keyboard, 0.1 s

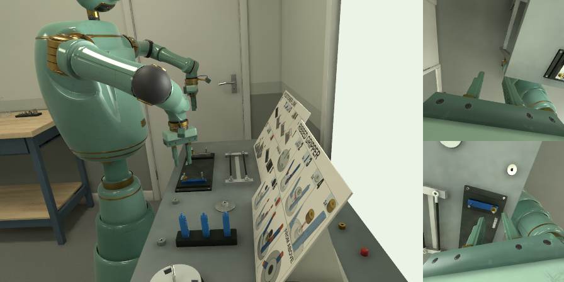R -134 408 961, 0 100 0, -90 0 -43, 36. L -117 336 1508, 0 100 0, -4 0 -100, 40. Base. Camera 508, -3 33 94, 100 8 0

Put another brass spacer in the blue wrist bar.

B -1 -7 1.2
